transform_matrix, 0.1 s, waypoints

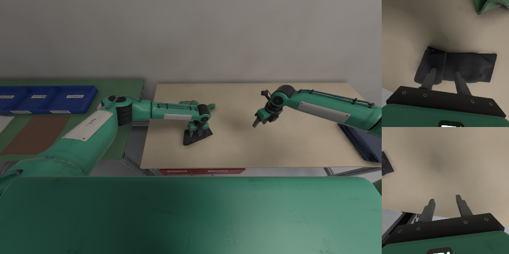R 522 -383 960, 0 1 -100, 35 -94 -1, 54. L 522 -29 837, -4 15 -99, 23 -96 -16, 47. Base. Head 0 57. Camera 126 -3 1547, 54 0 -84, 0 -100 0
right matrix: 0.937 0.349 0.003 0.522 0.349 -0.937 0.007 -0.383 0.006 -0.006 -1.000 0.960; gripper: 0.054
left matrix: 0.973 0.229 -0.037 0.522 0.232 -0.961 0.152 -0.029 0.000 -0.157 -0.988 0.837; gripper: 0.047
base: 0.000 0.000 0.000
head: 0.001 1.000

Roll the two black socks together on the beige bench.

right matrix: 0.937 0.349 0.004 0.522 0.349 -0.937 0.006 -0.382 0.006 -0.005 -1.000 0.960
left matrix: 0.973 0.230 -0.021 0.522 0.231 -0.971 0.054 -0.030 -0.008 -0.057 -0.998 0.855
head: 0.003 0.999
